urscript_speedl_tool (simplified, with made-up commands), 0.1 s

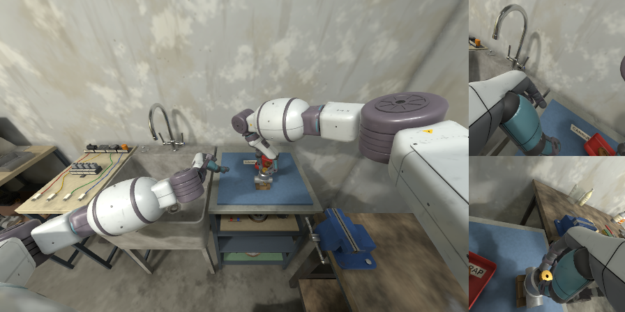R 147 513 549, -1 100 0, 83 1 -56, 16, tips 21 39 153, 34 75 154, 8 76 154. L -67 463 522, 62 57 54, 66 -1 -75, 45, tips 21 -13 153, 21 -103 155, 9 -55 92. Camera 654, 0 62 78, 100 0 0

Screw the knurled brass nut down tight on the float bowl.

right: speedl(in_tool([0.000, 0.004, -0.003, 0.03, 0.02, 2.00]), a=5)
right: rq_move(251)
right: set_thumb([0.000, 0.000, 0.000])
right: set_index([0.000, 0.000, 0.000])
right: set_middle([0.000, 0.000, 0.000])
left: speedl(in_tool([0.000, -0.001, 0.000, 0.00, 0.00, 0.00]), a=5)
left: rq_move(160)
left: set_thumb([0.000, 0.000, 0.000])
left: set_index([0.000, 0.000, 0.000])
left: set_middle([0.000, 0.000, 0.000])
